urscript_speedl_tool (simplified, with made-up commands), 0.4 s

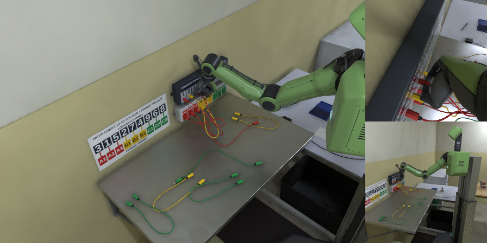R -3 853 1183, -62 78 -6, 60 53 60, 3, tips 17 34 106, 18 59 108, 7 45 63, -10 44 55. Base. Camera 1030, -5 65 76, 100 8 0

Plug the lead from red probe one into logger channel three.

speedl(in_tool([0.000, 0.000, 0.000, 0.00, 0.00, 0.00]), a=5)
rq_move(231)
set_thumb([0.001, -0.009, 0.002])
set_index([0.000, 0.010, 0.001])
set_middle([0.000, 0.000, 0.000])
set_ring([0.000, 0.000, 0.000])
set_base([0.000, 0.000, 0.000])
